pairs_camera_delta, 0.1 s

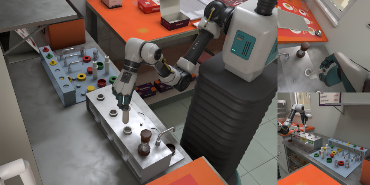R -48 45 1109, -7 74 67, -39 60 -70, 13, tips 15 32 124, 24 60 125, 6 61 125, -10 43 56, -22 42 51. Base. Camera 1834, 7 -74 -67

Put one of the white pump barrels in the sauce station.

position x=+10 y=+20 z=-7 rotation rx=-0.2 ry=-3.0 rz=-2.6 grip=-13 thumb thumb_x=+1 thumb_y=+12 thumb_z=-4 index index_x=-1 index_y=-5 index_z=-1 middle middle_x=+0 middle_y=-7 middle_z=-3 ring ring_x=+0 ring_y=+0 ring_z=+0 little little_x=+0 little_y=+0 little_z=+0 | base forward=+0 left=+0 turn_left=+0.0
